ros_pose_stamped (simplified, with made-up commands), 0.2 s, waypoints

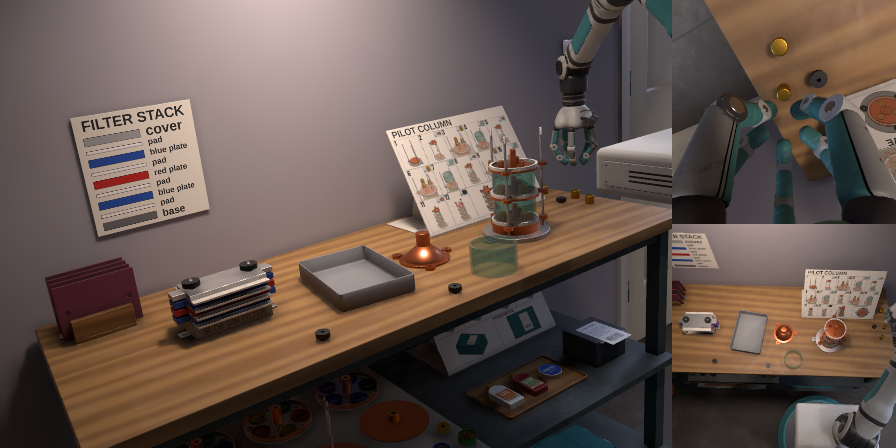R 634 -307 113, 0 0 -100, 98 22 0, 33, tips 0 -25 147, 23 -8 146, 14 20 147, -14 20 146, -23 -7 147. Base. Camera -537 1117 515, 84 -46 -28, -51 -85 -12
pose: {position: {x: 0.6341, y: -0.3070, z: 0.1126}, orientation: {x: -0.624, y: -0.782, z: 0.001, w: 0.001}}
gripper: {position: 0.0328}
thumb: {thumb_x: 0.0000, thumb_y: -0.0246, thumb_z: 0.1470}
index: {index_x: 0.0231, index_y: -0.0078, index_z: 0.1464}
middle: {middle_x: 0.0143, middle_y: 0.0199, middle_z: 0.1468}
ring: {ring_x: -0.0140, ring_y: 0.0196, ring_z: 0.1463}
little: {little_x: -0.0233, little_y: -0.0075, little_z: 0.1469}
base: {forward: 0.0000, left: 0.0000, turn_left: 0.000}

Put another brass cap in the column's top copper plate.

pose: {position: {x: 0.6341, y: -0.3070, z: 0.0726}, orientation: {x: -0.623, y: -0.782, z: 0.001, w: 0.002}}
gripper: {position: 0.0340}
thumb: {thumb_x: 0.0000, thumb_y: -0.0259, thumb_z: 0.1464}
index: {index_x: 0.0241, index_y: -0.0081, index_z: 0.1464}
middle: {middle_x: 0.0146, middle_y: 0.0197, middle_z: 0.1460}
ring: {ring_x: -0.0148, ring_y: 0.0203, ring_z: 0.1460}
little: {little_x: -0.0237, little_y: -0.0076, little_z: 0.1466}
base: {forward: 0.0000, left: 0.0004, turn_left: 0.000}
